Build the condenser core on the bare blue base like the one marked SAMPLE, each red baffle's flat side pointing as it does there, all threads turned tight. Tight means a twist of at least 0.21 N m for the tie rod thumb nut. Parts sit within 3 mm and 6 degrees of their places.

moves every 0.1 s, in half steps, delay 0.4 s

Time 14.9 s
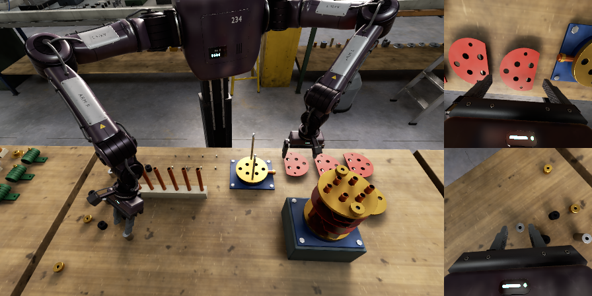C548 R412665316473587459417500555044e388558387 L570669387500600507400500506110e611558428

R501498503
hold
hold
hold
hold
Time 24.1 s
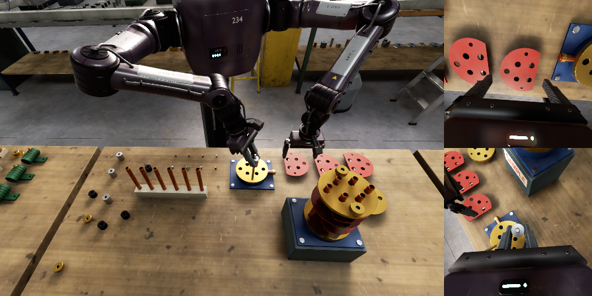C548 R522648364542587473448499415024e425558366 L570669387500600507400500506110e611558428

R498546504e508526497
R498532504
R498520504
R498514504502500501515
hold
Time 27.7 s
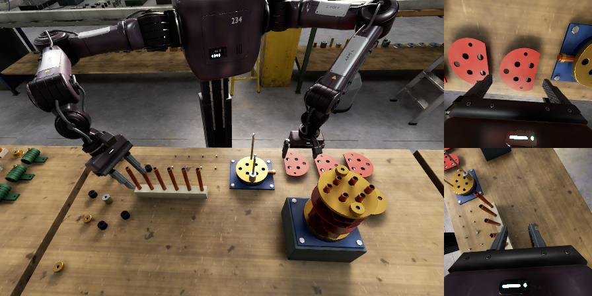C548 R430629338547586481462500407044e370566420 L570669387500600507400500506110e611558428

R422566529499496502500
R427570532499494502500
R428572535e497484496
R432572532500496500500e502478488
R442564529499496502500e499482479
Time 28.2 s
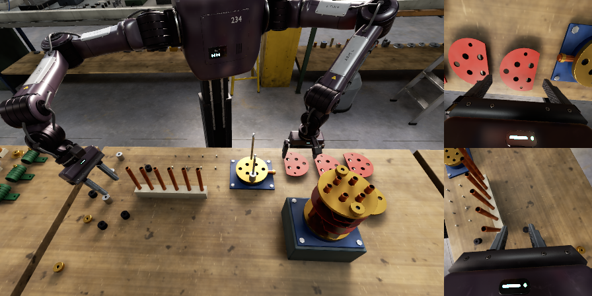C548 R404644342548586483467500406044e369570427 L570669387500600507400500506110e611558427

R455554522499496502500e503488477
R475538514e503490477
R494524508e502496483
R501510503e501500489
R501506503
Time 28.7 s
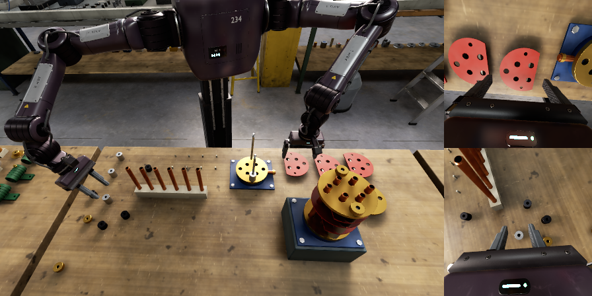C548 R385663350548586486471500404044e369567426 L570669387500600507400500506110e611558427

hold
hold
hold
hold
hold
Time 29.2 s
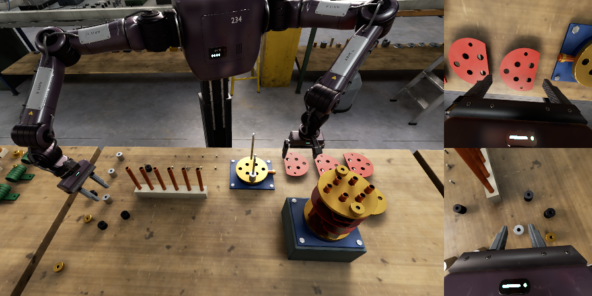C548 R383669351548586486472500404044e369566423 L570669387500600507400500506110e611558428

R505496503
hold
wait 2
R502506501
R502516501
R504526500
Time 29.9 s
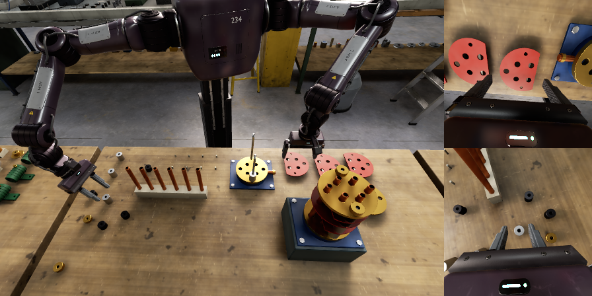C548 R384668351548586486472500404044e369566423 L570669387500600507400500506110e611558427

R504530500
R503528504
R501526503
R501522503
R503516504
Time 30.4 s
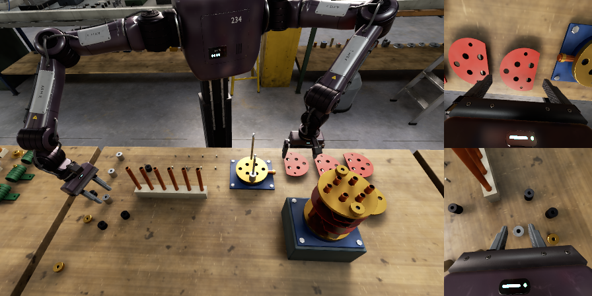C548 R384673350548586486472500404044e370566421 L570669387500600507400500506110e611558427

hold
R501500503
hold
R501498503500500500460
R501498503500500500460
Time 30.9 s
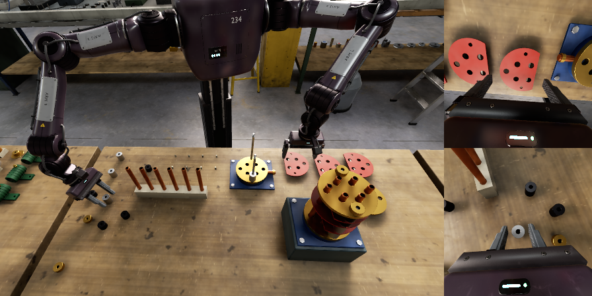C548 R384680351548586486472500404044e371567417 L570669387500600507400500506110e611558427

R501498503500500500460
hold
hold
R502496501500500500465
hold
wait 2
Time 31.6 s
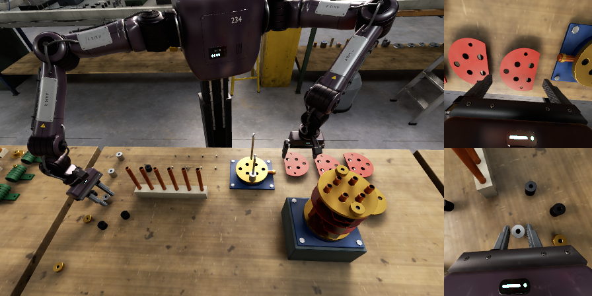C548 R384680350548586486472500404028e371567416 L570669387500600507400500506110e611558427

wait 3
R501486503
R503470504
R513450500
R529432497500498500500
R549420492
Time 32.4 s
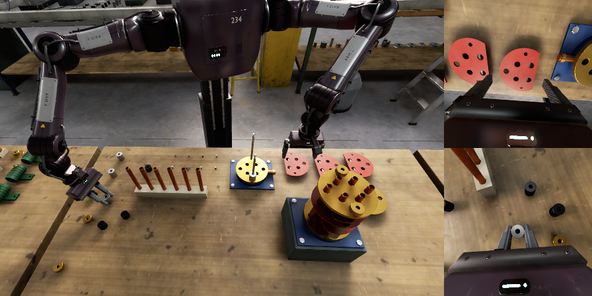C548 R384679350548586486472500404025e371567416 L570669387500600507400500506110e611558427

R567416488500496500500
R577416486500494500500
R578416484500494500500
R577418486500494500500
R581420488501494498500
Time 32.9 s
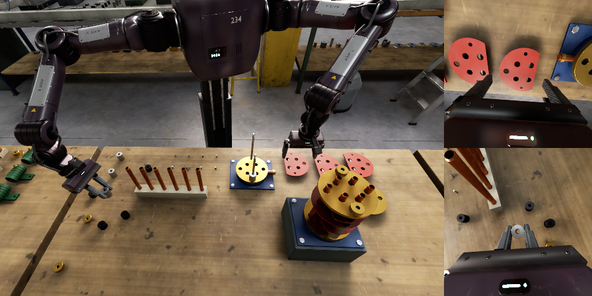C548 R392663349548587486473500404025e369565424 L570669387500600507400500506110e611558428

R587426493501496498500
R593432499500496500500
R598442506500494500500
R604454511501494498500
R606466517499494497500
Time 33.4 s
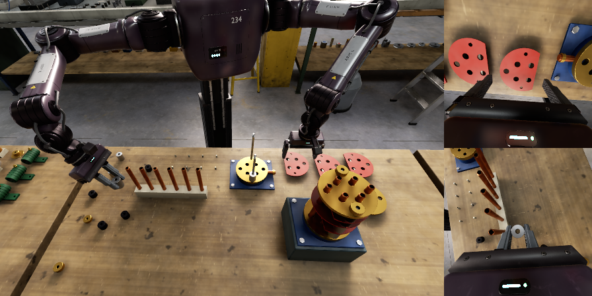C548 R413641344549587489478500402025e369565425 L570669387500600507400500506110e611558427

R609474520498494499500
R610484528500494500500
R610492530
R610496532501496498500
R609496534498494499500
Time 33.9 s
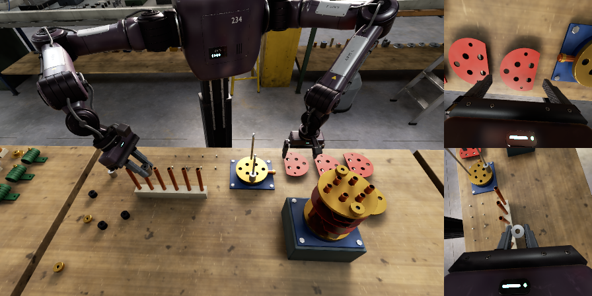C548 R441628346549587491483500401025e370564419 L570669387500600507400500506110e611558427

R608498536498494499500
R609498537e542490427
R606498544501496498500
R600496550500494500500
R597498560500494500500
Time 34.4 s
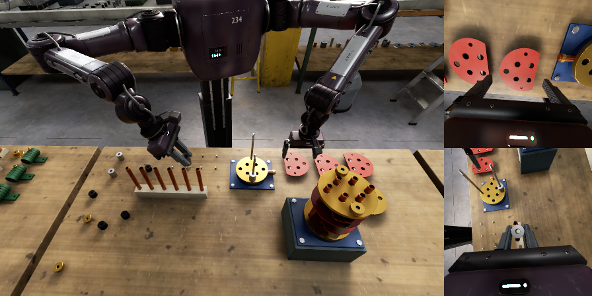C548 R471627354550587494488500401025e376563405 L570669387500600507400500506110e611558427

R593496564498494499500
R587498572500494500500
R582498576501496498500e579492444
R578498576501496498500
R570500570500496500500
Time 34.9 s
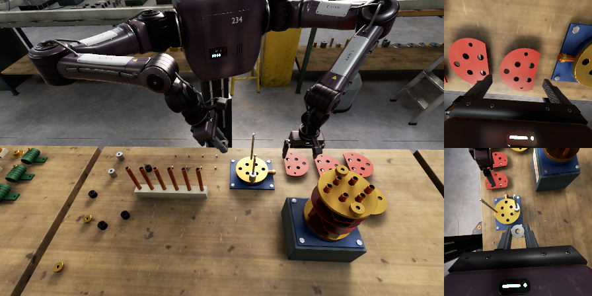C548 R500627367550587496492500400025e390561385 L570669387500600507400500506110e611558427

R552506556500496500500
R534512538
R515512519
R502510505
R496506503
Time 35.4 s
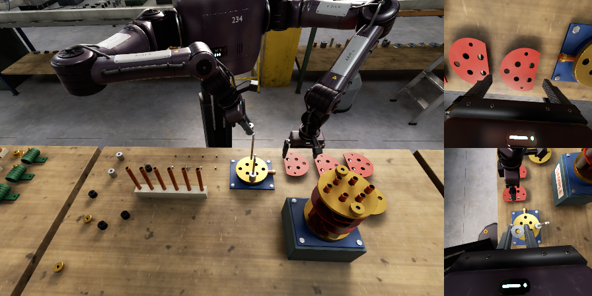C548 R521627387550587499497500400025e413560370 L570669387500600507400500506110e611558427

R496504503
hold
R500500500
hold
hold
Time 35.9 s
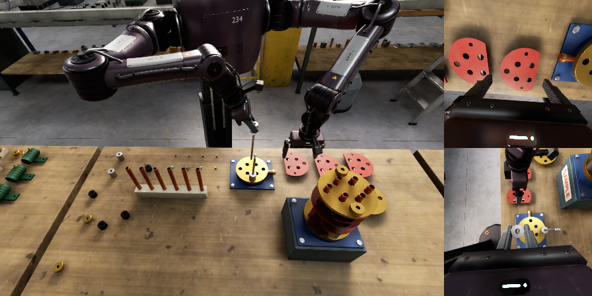C548 R524630390550586499497500400025e420562368 L570669387500600507400500506110e611558427

hold
hold
hold
R494500503
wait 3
R500504500
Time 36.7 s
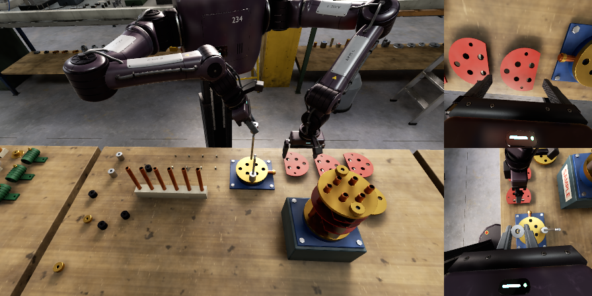C548 R524630390550586499497500400025e420562368 L570669387500600507400500506110e611558427

R503508499
R502512501
R499514502
R498512504
R496508503
R496504503
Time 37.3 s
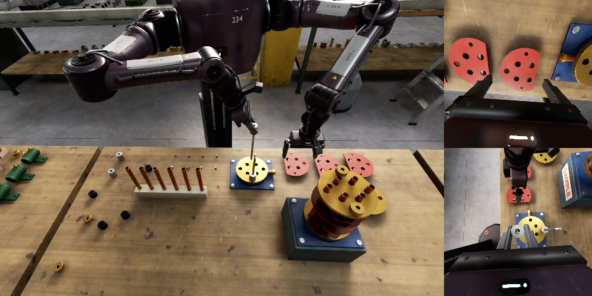C548 R524632390550586499497500400025e419563368 L570669387500600507400500506110e611558427

R499502502
hold
hold
R499506502
R498518504
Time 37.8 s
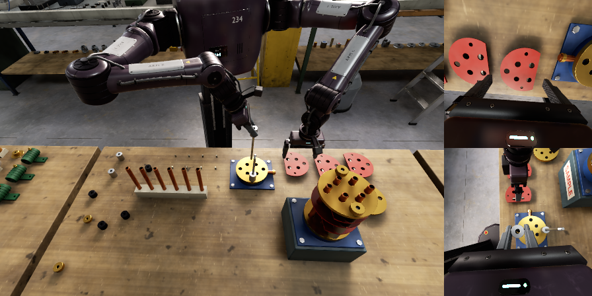C548 R524635390550586499497500400025e419564368 L570669387500600507400500506110e611558427

R498536504
R499552502
R499560502e502528501
R497562501
R497562501
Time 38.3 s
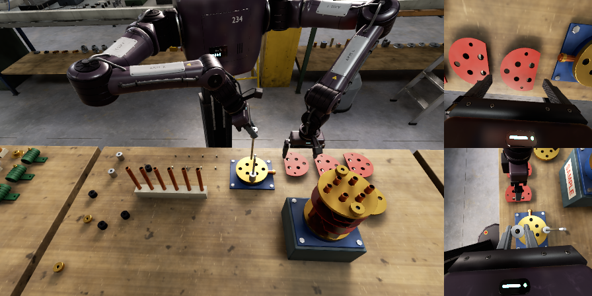C548 R524637390550586499497500400025e419566368 L570669387500600507400500506110e611558427

R499562502
R498560504
R498556504
R499546502
R499532502
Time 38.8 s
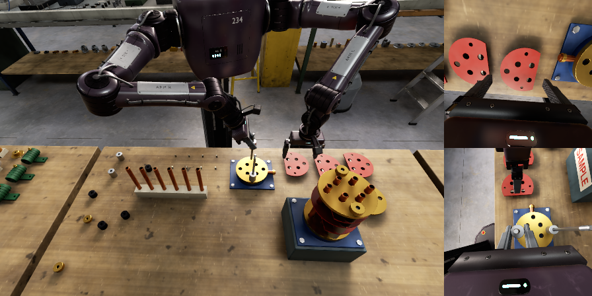C548 R524653390550586499497500400025e420574368 L570669387500600507400500506110e611558428

R497520501
R499514502500500500513
R499508502
hold
hold
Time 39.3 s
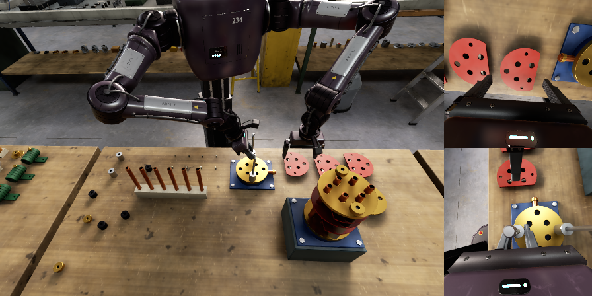C548 R524667390550586499497500400025e421582370 L570669387500600507400500506110e611558428

hold
hold
hold
hold
R490492502
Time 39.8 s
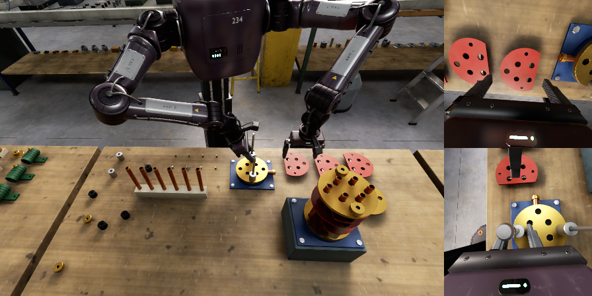C548 R524670390550586499497501400038e421583370 L570669387500600507400500506110e611558428

R478482502
R461472502
R441468501500502500506
R417476500500506500500
R400490498500510500500
R392500496500512500500e395470567
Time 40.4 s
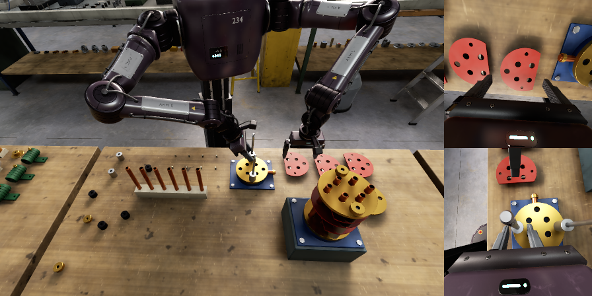C548 R521667390550586499497500400038e418582371 L570669387500600507400500506110e611558428

R390502495500512500500e398472584
R391500493500512500500e402470598
R392502496500510500500
R392502496500510500500
R390502495500512500500
